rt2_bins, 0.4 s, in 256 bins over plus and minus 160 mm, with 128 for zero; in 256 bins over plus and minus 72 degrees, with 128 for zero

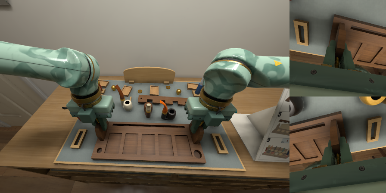R 387 -167 77, -14 0 -99, 0 -100 0, 12. L 386 157 77, -14 0 -99, 0 -100 0, 12. Base. Camera 218 3 413, 68 2 -73, 3 -100 0

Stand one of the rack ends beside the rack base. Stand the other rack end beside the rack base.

0 128 128 127 128 128 128 117 127 128 128 128 128 128 115 128 128 128
